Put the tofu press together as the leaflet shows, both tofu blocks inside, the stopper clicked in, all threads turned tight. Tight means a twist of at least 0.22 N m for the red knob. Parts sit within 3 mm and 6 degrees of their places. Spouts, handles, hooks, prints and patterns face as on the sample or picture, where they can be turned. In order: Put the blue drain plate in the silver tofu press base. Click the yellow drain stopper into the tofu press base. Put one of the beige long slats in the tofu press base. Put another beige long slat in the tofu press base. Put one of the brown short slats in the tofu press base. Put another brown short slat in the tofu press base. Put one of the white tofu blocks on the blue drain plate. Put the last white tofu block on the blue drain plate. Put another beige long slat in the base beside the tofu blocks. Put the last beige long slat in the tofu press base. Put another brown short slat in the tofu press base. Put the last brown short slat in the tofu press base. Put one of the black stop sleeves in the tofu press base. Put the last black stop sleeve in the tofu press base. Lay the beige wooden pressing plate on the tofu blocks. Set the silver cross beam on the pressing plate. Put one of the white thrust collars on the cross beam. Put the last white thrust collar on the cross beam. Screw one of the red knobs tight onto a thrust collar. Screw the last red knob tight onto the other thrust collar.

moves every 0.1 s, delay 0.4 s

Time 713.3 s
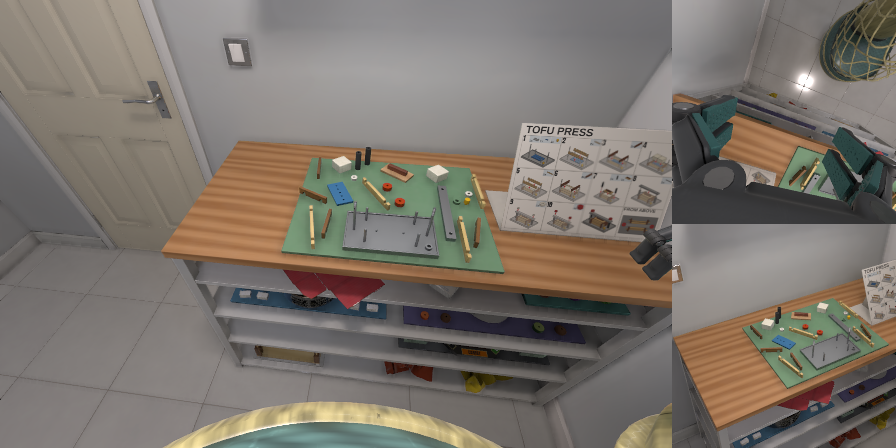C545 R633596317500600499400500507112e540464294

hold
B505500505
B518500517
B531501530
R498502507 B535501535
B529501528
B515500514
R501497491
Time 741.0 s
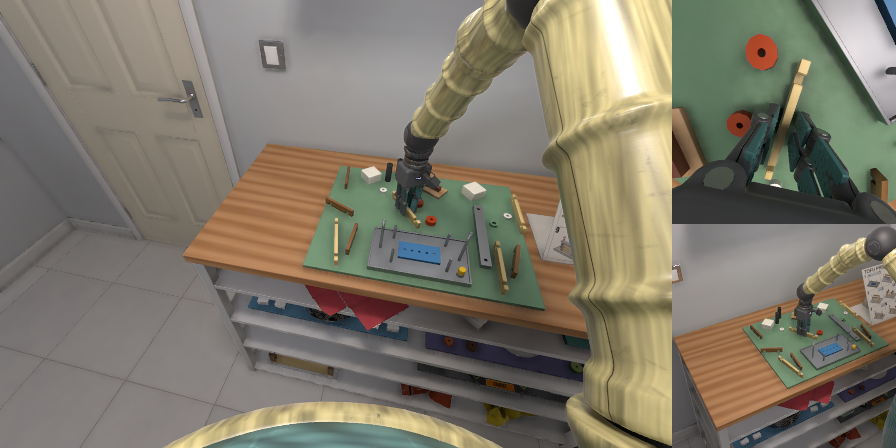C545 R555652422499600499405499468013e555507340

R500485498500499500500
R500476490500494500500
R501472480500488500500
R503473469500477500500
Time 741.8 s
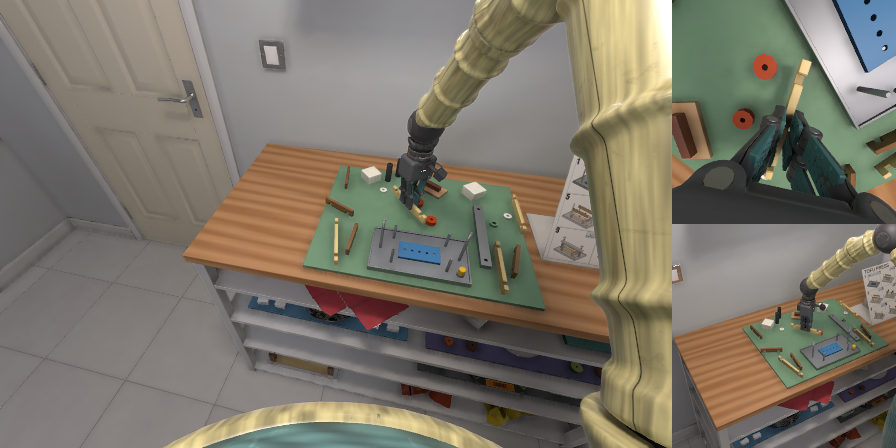C545 R555642416500600500411500455008e557499334

R503492461499469500500e527483478
R503498466500476500500e521488484
R503505473499484500500
R501508486499492500500
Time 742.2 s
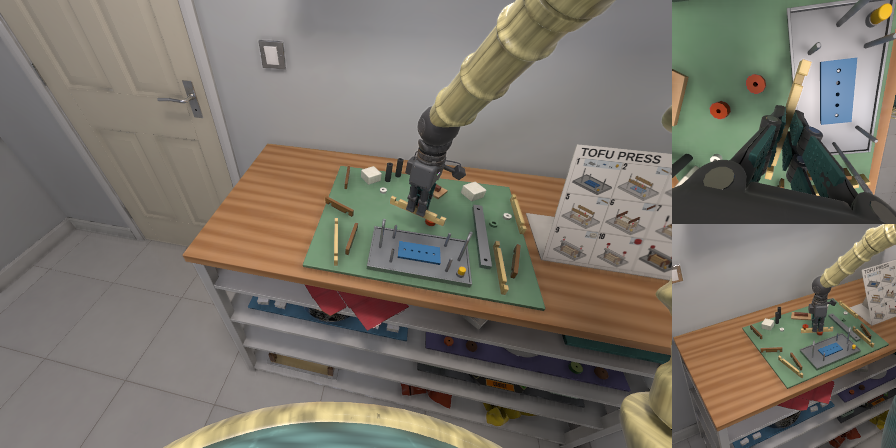C545 R556635399499600500446500416008e567486323

R500508495
R500505498
R499501499500500499500
hold
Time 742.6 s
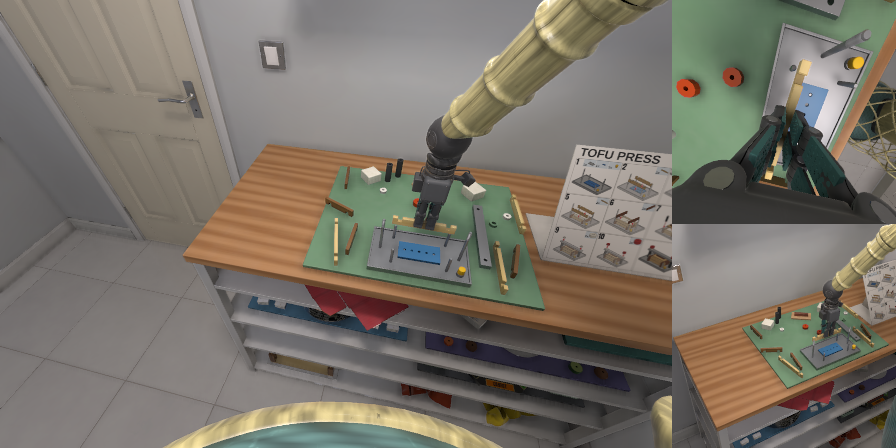C545 R557635386499600500475499403008e576481315

hold
hold
R501500500
hold
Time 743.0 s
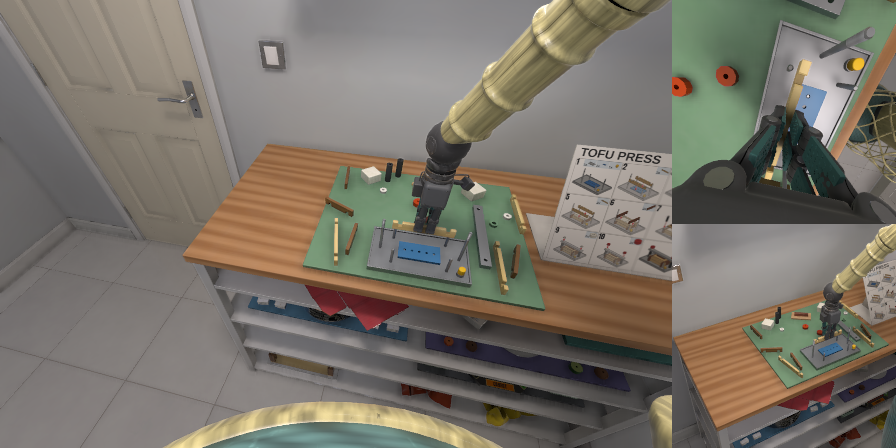C545 R557636385500600499476499403008e576482316

hold
R500501500
R501504500500499500500
R501507501
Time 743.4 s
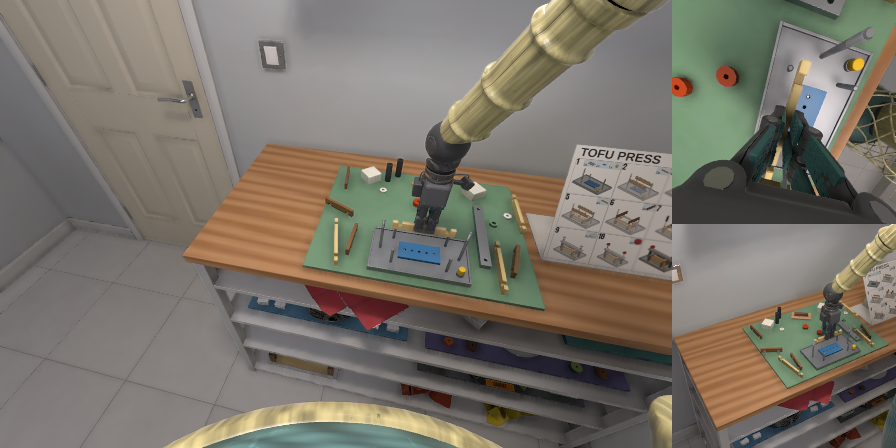C545 R557636385500600499476499403008e575482316

R501511501
R500516501
R500520501
R500519501
R500516501
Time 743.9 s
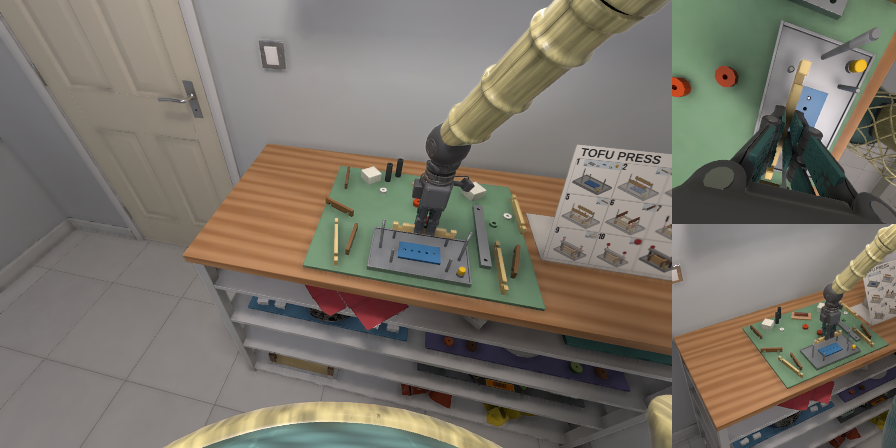C545 R557638385500600499477499403008e576483317

R500510500
R500506500
R500503500
hold
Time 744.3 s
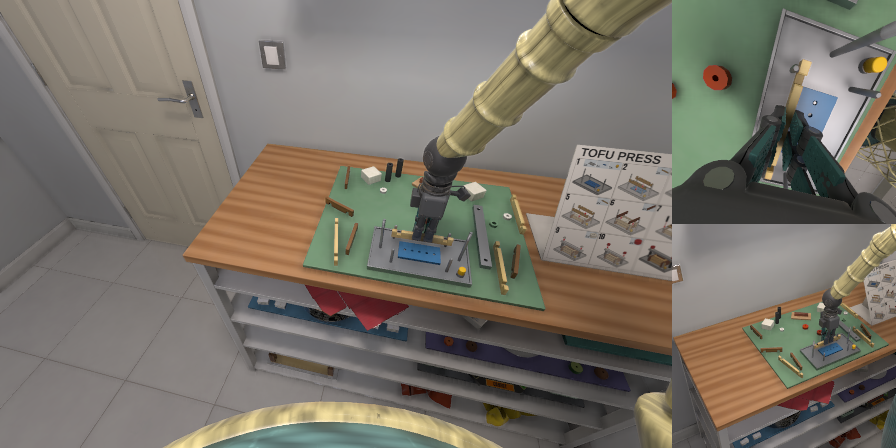C545 R557646386500600499477499403008e575487322

hold
R499500500500500500515
hold
hold
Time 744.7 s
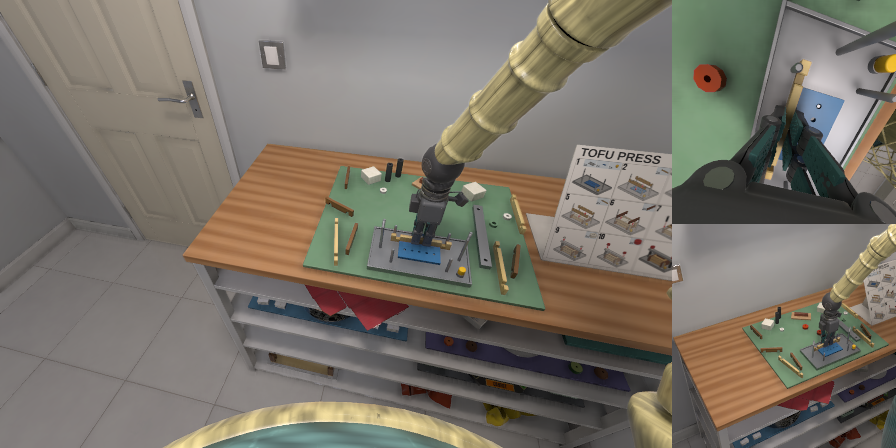C545 R558649386500600499476499403008e575489324

hold
hold
Re510502499
Re521505499
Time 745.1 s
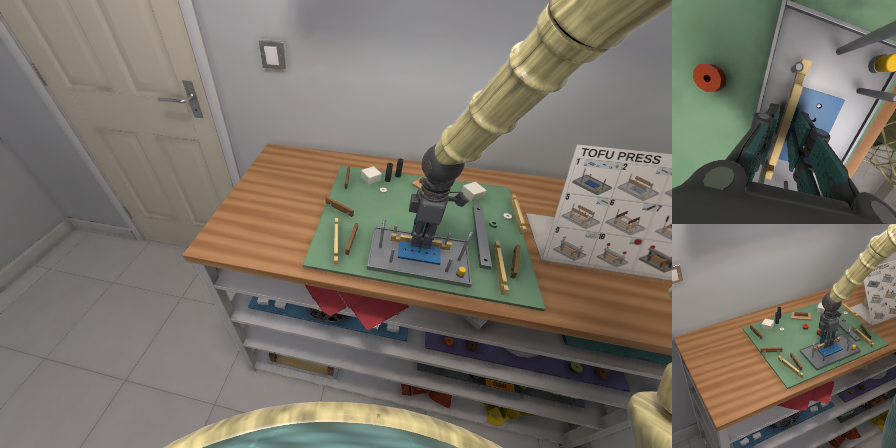C545 R557649386500600499476499403024e575490324

Re526506499
Re527507499
Re528509499
R500500499e528510499
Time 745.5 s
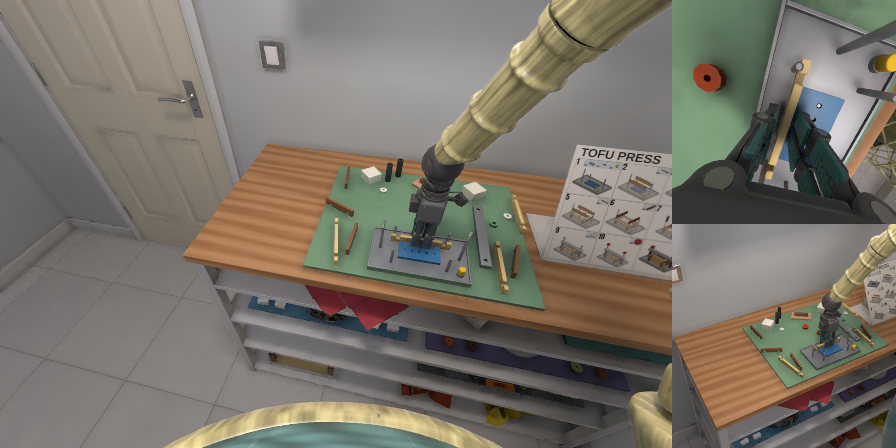C545 R557649386500600499477499403024e576490324

Re529511499
Re530513499
Re530515498
R500496500e523509496
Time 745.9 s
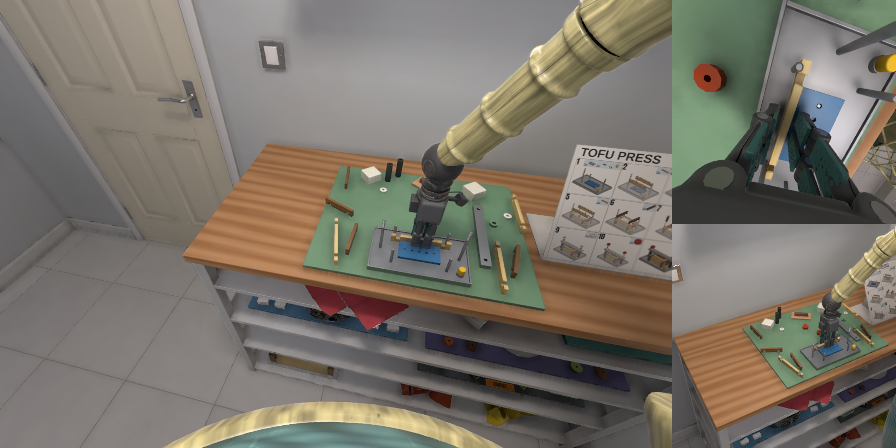C545 R557649386500600499476499403024e588493323

R500489500e513500493
R497476500e508490488
R495465500e506484483
R488455500500505500500e498478480
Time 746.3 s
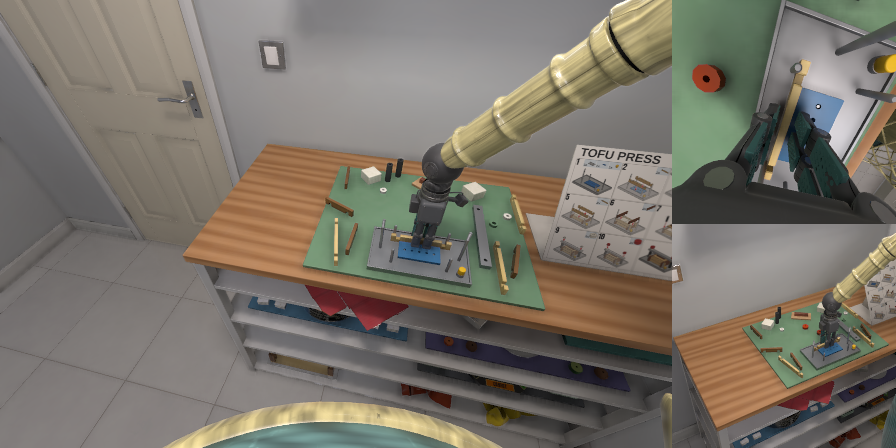C545 R557649386500600499476499403024e600498322

R479452500500512500500e488474481
R466457502500520500500
R454469503500529500500
R448484503499535500500
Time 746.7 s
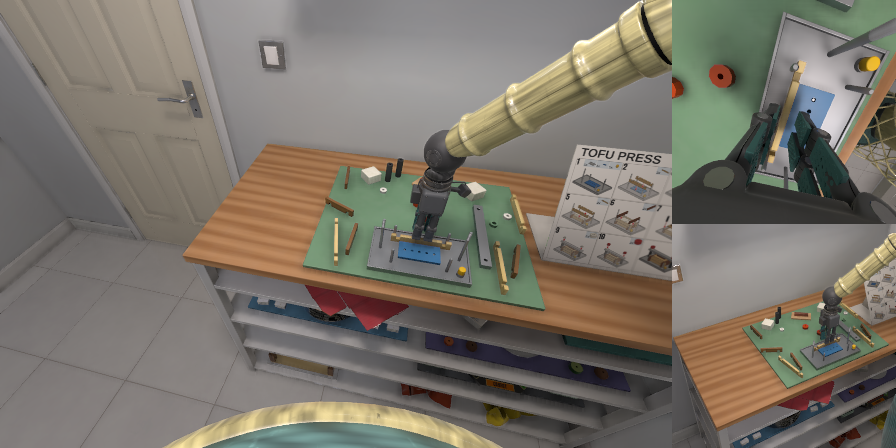C545 R557640386500600500477500403024e604495317

R449495503499536500500
R451502503500536500500
R452506503500536500500
R452512502500536501500e441501507
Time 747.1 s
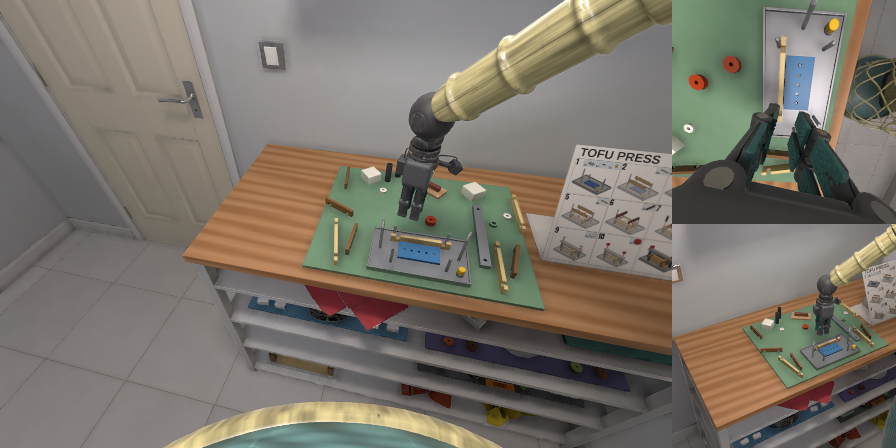C544 R543622387500600500449500414024e592484312

R451520503501535501500e441507509
R458528502500530500500e448514513
R468533502500523500500e463519516
R481534501500514501500e476519516
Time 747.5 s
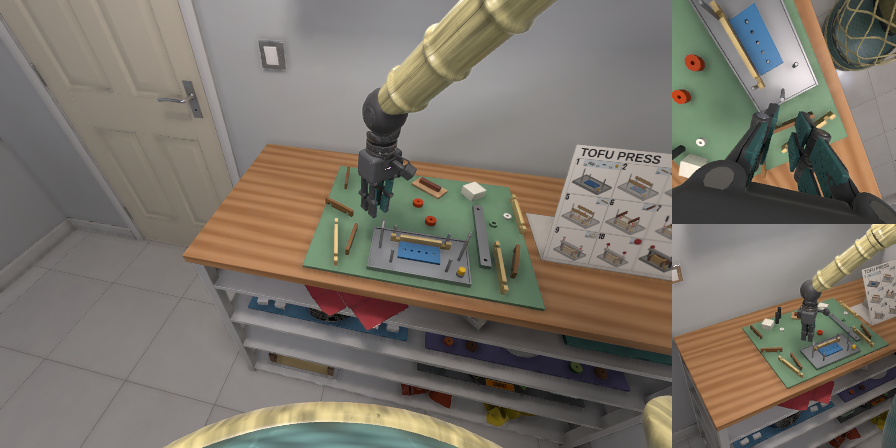C545 R521622389500600499412500453024e564479315

R491530501501507501500e484516514
R496521500
R498513499
R500507500500500500500
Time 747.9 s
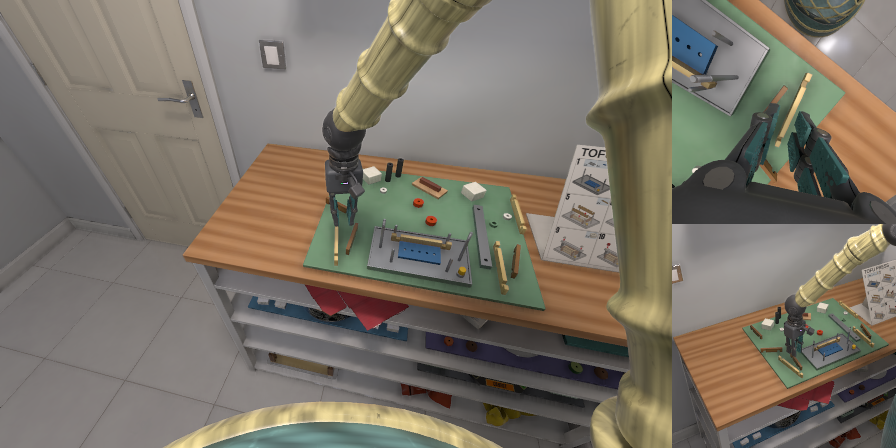C545 R504633390500600499400500497024e542484321

R501503500
hold
hold
R500500500
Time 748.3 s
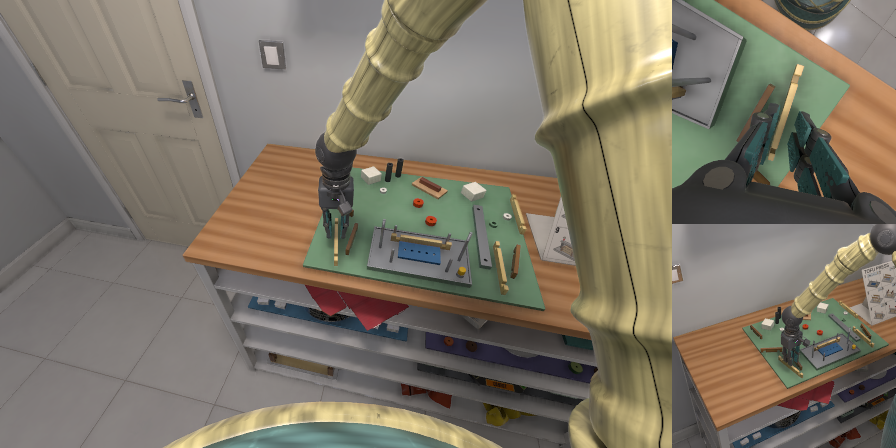C545 R501643390500600500400500503024e537490326

R500505500
R500511500
R500515500
R499516500
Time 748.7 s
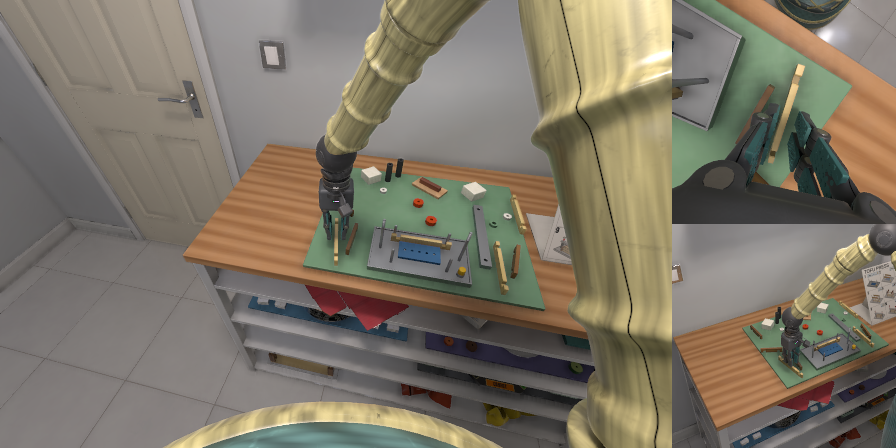C545 R501644390500600499400500503024e537491326

R499513500
R500508500
hold
hold
